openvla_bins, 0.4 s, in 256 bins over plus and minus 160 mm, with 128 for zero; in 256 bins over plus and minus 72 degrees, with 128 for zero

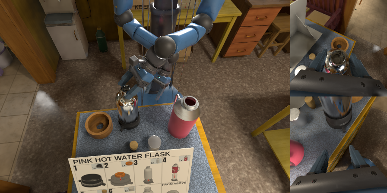R 39 -11 889, -40 83 39, -77 -53 36, 59. L -79 -28 665, -66 64 38, -43 -74 52, 63. Base. Camera 797, 2 -58 -82

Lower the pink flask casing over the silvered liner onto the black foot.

128 128 128 128 128 128 159 140 112 114 128 128 128 172 128 128 128
